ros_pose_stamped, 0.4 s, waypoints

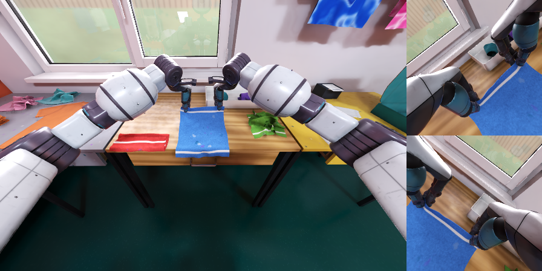R 923 -84 844, 0 1 -100, 99 16 0, 0, tips 21 51 154, 30 67 155, 6 63 155. L 915 93 839, -1 1 -100, -99 17 1, 0, tips 21 -46 154, 30 -62 155, 6 -59 154. Base. Head 0 42. Camera 266 0 1220, 74 0 -67, 0 -100 0
right_pose: {position: {x: 0.9228, y: -0.0838, z: 0.8443}, orientation: {x: -0.647, y: -0.762, z: -0.001, w: 0.004}}
right_gripper: {position: 0.0000}
right_thumb: {thumb_x: 0.0208, thumb_y: 0.0514, thumb_z: 0.1538}
right_index: {index_x: 0.0299, index_y: 0.0667, index_z: 0.1554}
right_middle: {middle_x: 0.0056, middle_y: 0.0629, middle_z: 0.1553}
left_pose: {position: {x: 0.9152, y: 0.0931, z: 0.8394}, orientation: {x: -0.644, y: 0.765, z: 0.005, w: 0.001}}
left_gripper: {position: 0.0000}
left_thumb: {thumb_x: 0.0214, thumb_y: -0.0462, thumb_z: 0.1543}
left_index: {index_x: 0.0299, index_y: -0.0620, index_z: 0.1545}
left_middle: {middle_x: 0.0060, middle_y: -0.0592, middle_z: 0.1538}
base: {forward: 0.0000, left: 0.0000, turn_left: 0.000}
head: {pan: 0.001, tilt: 0.732}

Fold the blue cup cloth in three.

right_pose: {position: {x: 0.9368, y: -0.0838, z: 0.8423}, orientation: {x: -0.647, y: -0.762, z: -0.001, w: 0.004}}
right_thumb: {thumb_x: 0.0225, thumb_y: 0.0633, thumb_z: 0.1500}
right_index: {index_x: 0.0293, index_y: 0.0585, index_z: 0.1525}
right_middle: {middle_x: 0.0063, middle_y: 0.0576, middle_z: 0.1529}
left_pose: {position: {x: 0.9312, y: 0.0932, z: 0.8394}, orientation: {x: -0.644, y: 0.765, z: 0.003, w: 0.003}}
left_gripper: {position: 0.0006}
left_thumb: {thumb_x: 0.0225, thumb_y: -0.0609, thumb_z: 0.1497}
left_index: {index_x: 0.0293, index_y: -0.0544, index_z: 0.1514}
left_middle: {middle_x: 0.0064, middle_y: -0.0575, middle_z: 0.1523}
base: {forward: 0.0000, left: 0.0001, turn_left: 0.000}
head: {pan: -0.005, tilt: 0.735}
